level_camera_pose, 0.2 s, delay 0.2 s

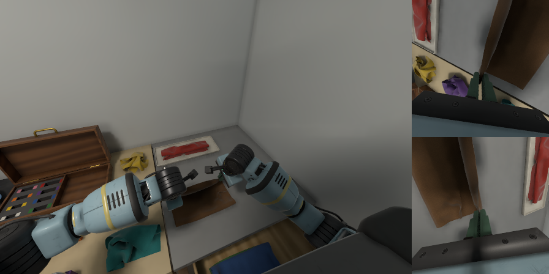R 66 532 415, -19 91 37, -41 -41 81, 3. L -134 531 331, -19 90 39, 38 44 -81, 8. Base. Head -17 37. Camera 1420, 0 60 80, 100 0 0
R516633354481591537459459581003 L467633333481590539538544419008 B500500500 E500500

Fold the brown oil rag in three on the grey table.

R519634348476585546462448576003 L470634327476584549535554424006
